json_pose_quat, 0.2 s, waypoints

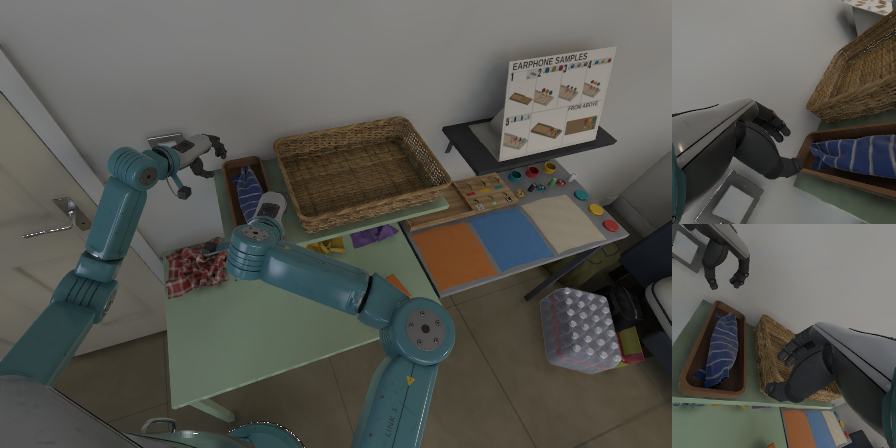R 548 12 490, 34 3 -94, 94 8 34, 40, tips 15 19 124, 21 74 126, 4 75 126. L 683 223 477, 42 -9 -91, -89 19 -42, 39, tips 15 -20 124, 21 -74 125, 4 -74 125. Base. Camera 152 -184 1095, 57 9 -81, 24 -97 6
{"right": {"position": [0.548, 0.012, 0.490], "rotation": [0.117, 0.665, 0.726, 0.130], "gripper": 0.040, "thumb": [0.015, 0.019, 0.124], "index": [0.021, 0.074, 0.126], "middle": [0.004, 0.075, 0.126]}, "left": {"position": [0.683, 0.223, 0.477], "rotation": [0.137, -0.614, 0.759, -0.169], "gripper": 0.039, "thumb": [0.015, -0.020, 0.124], "index": [0.021, -0.074, 0.125], "middle": [0.004, -0.074, 0.125]}, "base": [0.000, 0.000, 0.000]}

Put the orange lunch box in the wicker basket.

{"right": {"position": [0.549, 0.011, 0.490], "rotation": [0.117, 0.666, 0.725, 0.130], "thumb": [0.015, 0.020, 0.124], "middle": [0.004, 0.074, 0.126]}, "left": {"position": [0.684, 0.222, 0.477], "rotation": [0.140, -0.611, 0.761, -0.168]}, "base": [0.004, -0.015, 0.023]}
